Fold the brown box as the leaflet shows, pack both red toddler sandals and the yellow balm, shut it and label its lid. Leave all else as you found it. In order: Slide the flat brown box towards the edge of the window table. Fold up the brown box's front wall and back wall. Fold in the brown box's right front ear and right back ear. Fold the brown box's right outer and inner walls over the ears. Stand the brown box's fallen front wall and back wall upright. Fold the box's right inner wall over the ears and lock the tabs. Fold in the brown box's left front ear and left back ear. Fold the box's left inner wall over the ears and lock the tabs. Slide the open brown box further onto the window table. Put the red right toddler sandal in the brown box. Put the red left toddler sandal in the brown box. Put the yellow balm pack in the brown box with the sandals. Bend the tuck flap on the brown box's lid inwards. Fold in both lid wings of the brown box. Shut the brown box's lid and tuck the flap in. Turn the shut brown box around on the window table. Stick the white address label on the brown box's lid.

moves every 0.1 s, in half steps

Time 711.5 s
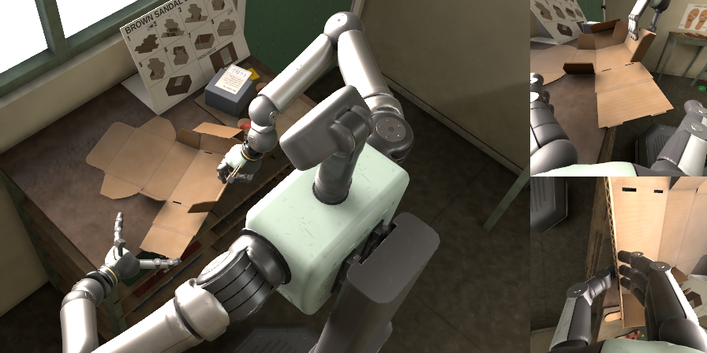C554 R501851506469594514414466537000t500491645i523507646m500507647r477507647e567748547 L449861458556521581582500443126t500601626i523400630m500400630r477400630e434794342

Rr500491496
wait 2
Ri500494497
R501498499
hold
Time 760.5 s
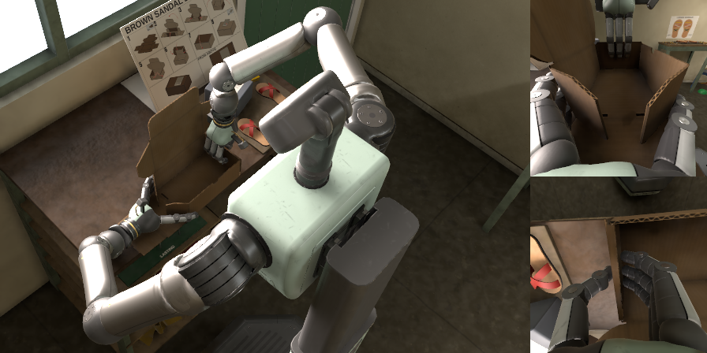C554 R494859533501600500434501425007t500487644i523512645m500512645r477512645e554751554 L461867496567506574574509433126t500586639i523416641m500421644r477423645e436816382

Re514548501
Ri500498500m500498500e513546499
Re514548498
Re513546496
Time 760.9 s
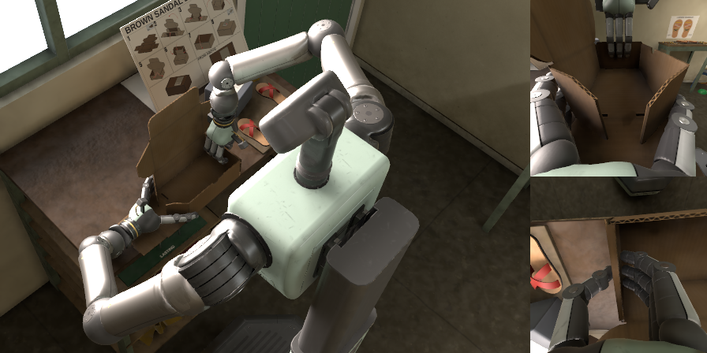C554 R494859533501600500434500425007t500487644i523511646m500511646r477512645e558762554 L461867496567506574574508433126t500586639i523416641m500421644r477423645e436816382

R499500496t500504499i500499500e510550493
R500500497504500504500t500503499m500499500e512536495
R500494497512500513500t500501500i500501500m500501500r500501500e521502502
R499490496518500519500t500500499e525482507
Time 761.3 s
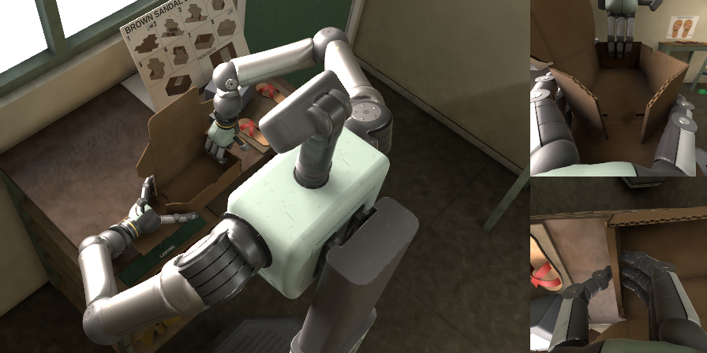C554 R494859533494600506434501425008t500486644i523512646m500512646r477512645e562767554 L461867496567506574574508433126t500586639i523416641m500421644r477423645e436816382

R499490496520500522500e527486505
R499492496520500522500e528494504
R500492497520500522500
R500492497519498521500
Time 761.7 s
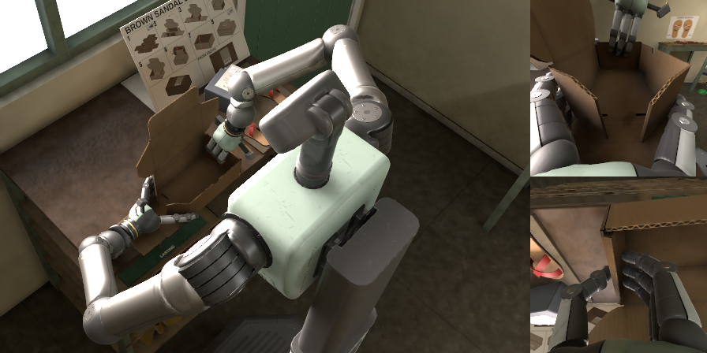C554 R494857533478595521434501425011t500484644i523513646m500513646r477513645e568765555 L461867496567506574574508433126t500586639i523416641m500420644r477423645e436816382

R500494497517498522500r500499500
R500492497519500524500t500503499
R500492497517504525500t500504499i500498499
R499492499516506526500
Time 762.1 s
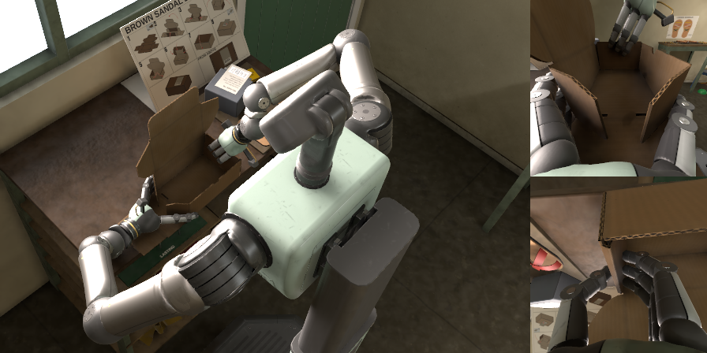C554 R493855533462586533433499426011t500484644i523514646m500513646r477512645e575768555 L461867496567506574574508433126t500587638i523416641m500420644r477423645e436816382

R499494496516504526500t500505499i500497499
R499494496516504523500
R500494497512504519500t500506498i500497499
R496494496509502516500
